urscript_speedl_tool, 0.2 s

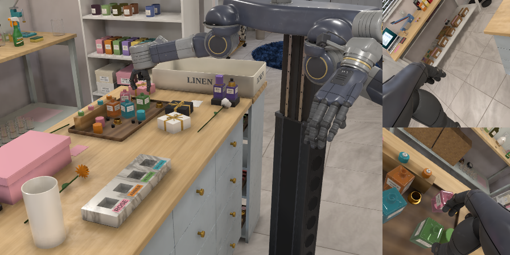R -253 628 1892, -2 100 1, -88 -2 48, 59, tips 15 10 124, 24 84 125, 6 84 125, -10 40 66, -22 39 60. L 277 387 832, 0 100 0, 77 0 64, 96, tips 15 12 123, 21 -106 124, 4 -106 125, -13 -107 122, -28 -104 102. Base. Camera 737, -1 40 91, 100 3 0

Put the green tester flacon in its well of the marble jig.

speedl(in_tool([0.005, -0.006, 0.031, 0.00, 0.00, 0.00]), a=5) # right
rq_move(97) # right
set_thumb([0.000, 0.000, 0.000]) # right
set_index([0.000, 0.000, 0.000]) # right
set_middle([0.000, 0.000, 0.000]) # right
set_ring([0.000, 0.000, 0.000]) # right
set_little([0.000, 0.000, 0.000]) # right
speedl(in_tool([0.000, 0.000, 0.000, 0.00, 0.00, 0.00]), a=5) # left
rq_move(0) # left
set_thumb([0.000, 0.000, 0.000]) # left
set_index([0.000, 0.000, 0.000]) # left
set_middle([0.000, 0.000, 0.000]) # left
set_ring([0.000, 0.000, 0.000]) # left
set_little([0.000, 0.000, 0.000]) # left
set_base([0.000, 0.000, 0.00])
